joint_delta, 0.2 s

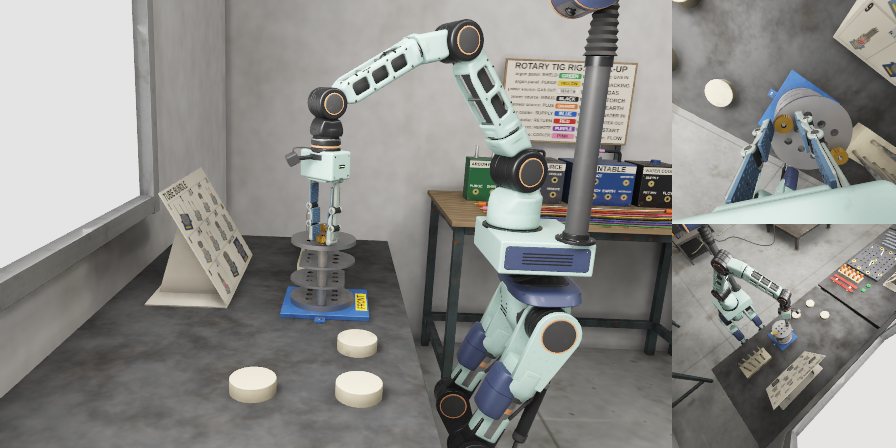R joints -21 30 5 90 -3 61 -21, 510 221 1043, 0 0 -100, 74 -67 0, 39. Torso joints 396. Base. Camera 476 1469 1360, 1 -97 -23, -100 -1 4

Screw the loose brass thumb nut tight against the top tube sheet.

R543504559498467504258500 B500500500
